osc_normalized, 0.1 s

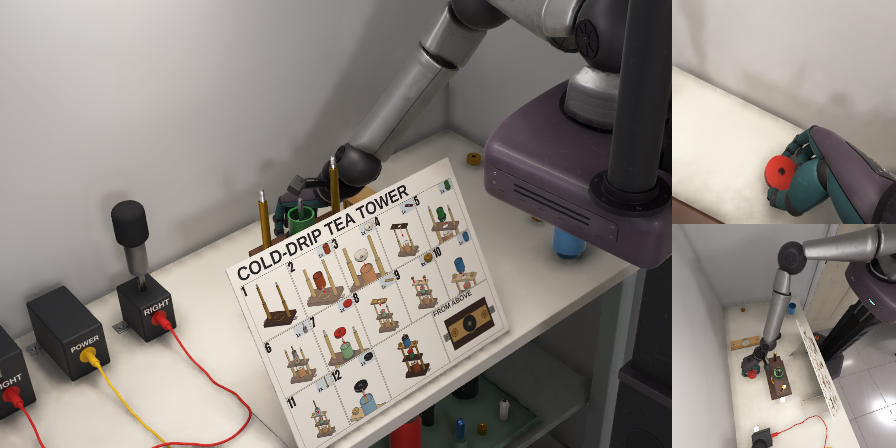R 635 77 17, 2 27 -96, 100 -9 0, 28, tips 15 17 124, 15 75 125, 7 44 65, -10 41 57, -21 40 52. Base. Camera -546 1045 1170, 60 -55 -59, -70 -71 -5

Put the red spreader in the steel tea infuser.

[0.006, -0.011, 0.086, 0.000, 0.002, -0.013, 0.73, 0.000, 0.000, 0.000, 0.000, 0.000, 0.000, 0.000, 0.000, 0.000, 0.000, 0.000, 0.000, 0.000, 0.000, 0.000, 0.000, 0.000, 0.000]
